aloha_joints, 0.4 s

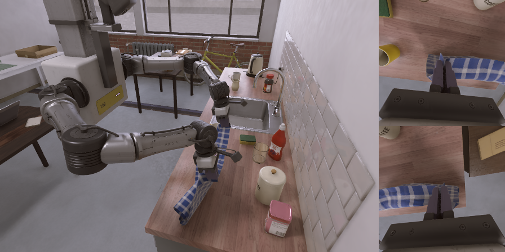R joints 94 40 -100 86 83 -73 47, 636 -249 1177, 24 -1 -97, 0 -100 1, 3. L joints 91 24 -97 83 79 -77 61, 630 98 1176, 24 0 -97, 1 -100 0, 3. Torso joints 515. Camera 711 -781 1722, -24 81 -54, 96 28 -1
[1.592, 0.423, -1.688, 1.456, 1.387, -1.342, 1.073, 0.03, 1.634, 0.707, -1.750, 1.501, 1.447, -1.276, 0.828, 0.03, 0.515]

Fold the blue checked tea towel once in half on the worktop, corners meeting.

[1.730, 0.463, -1.641, 1.581, 1.397, -1.423, 1.134, 0.06, 1.769, 0.782, -1.698, 1.650, 1.441, -1.354, 0.882, 0.06, 0.517]
